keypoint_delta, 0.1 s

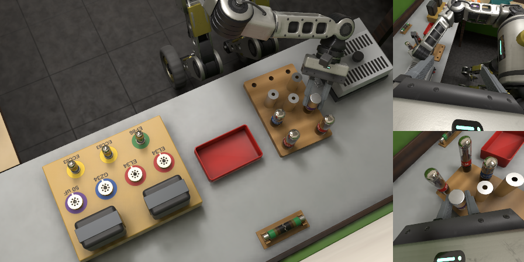R 360 1120 481, -19 65 -73, -97 0 26, 30. L 399 842 833, -68 59 -44, -49 8 87, 110. Base. Camera 1989, 4 94 33, 100 -4 0

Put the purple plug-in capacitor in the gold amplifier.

R499491500472501508530501492 B500500500
